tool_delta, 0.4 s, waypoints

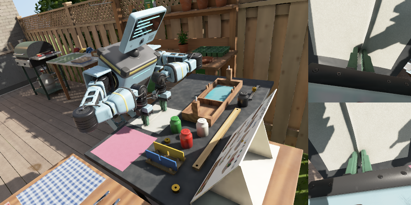R -151 612 923, 0 100 0, 78 0 -62, 11. L -40 612 1057, 0 100 0, -79 0 62, 11. Base. Camera 1425, -8 47 88, 99 17 0

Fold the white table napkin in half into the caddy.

R499501503500500500490 L500500502499499500496 B500500500
